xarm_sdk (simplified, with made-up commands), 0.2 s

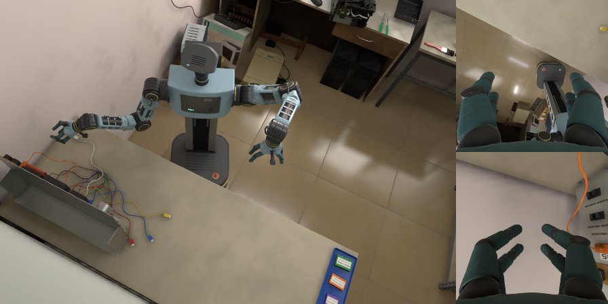R 253 -718 192, 8 -86 -50, 100 6 6, 29, tips 18 -22 131, 19 23 131, -19 22 131, -19 -22 131. L 454 299 461, 0 0 -100, 0 -100 0, 112, tips 19 66 131, 19 -66 131, -19 -66 131, -19 66 131. Base. Camera 1098 37 1730, -46 7 -89, -2 100 8
right.set_servo_cartesian([253.5, -717.9, 191.8, 173.0, 59.8, 87.4])
right.set_gripper_position(221)
right.move_thumb(18.3, -22.5, 130.7)
right.move_index(18.6, 22.8, 131.4)
right.move_middle(-18.6, 22.3, 130.7)
right.move_ring(-18.6, -22.5, 131.3)
left.set_servo_cartesian([454.4, 298.6, 460.8, -180.0, 0.1, 0.1])
left.set_gripper_position(850)
left.move_thumb(18.6, 66.1, 131.0)
left.move_index(18.6, -66.1, 131.1)
left.move_middle(-18.6, -66.1, 131.1)
left.move_ring(-18.6, 66.1, 131.0)
base.move(0.0, 0.0, 0.0)

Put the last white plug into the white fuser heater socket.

right.set_servo_cartesian([219.8, -701.3, 151.5, 174.9, 54.7, 71.6])
right.set_gripper_position(220)
right.move_thumb(18.5, -22.6, 131.2)
right.move_middle(-18.6, 21.6, 130.5)
right.move_ring(-18.6, -22.7, 131.4)
left.set_servo_cartesian([454.3, 298.5, 460.8, -180.0, 0.1, 0.1])
base.move(0.2, -0.1, 0.0)
